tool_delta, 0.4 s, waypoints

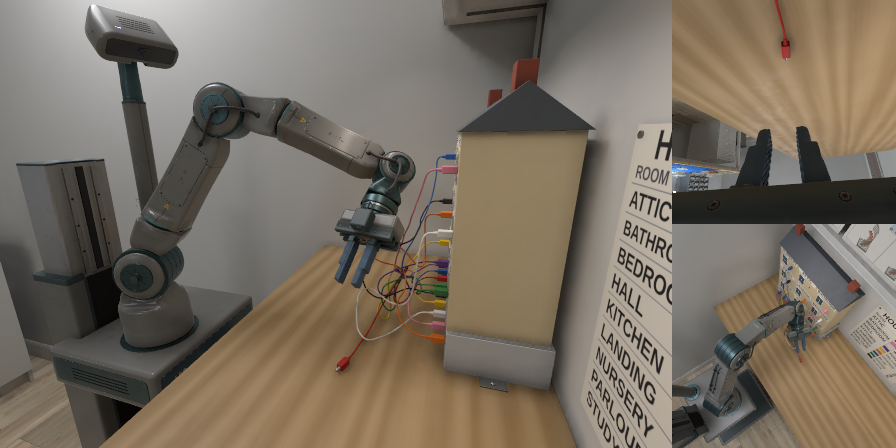R 18 237 521, -41 70 -58, 82 0 -57, 23. Base. Camera 1268, 0 26 96, 100 2 0

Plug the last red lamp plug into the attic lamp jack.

R572512576499501499500 B500500500
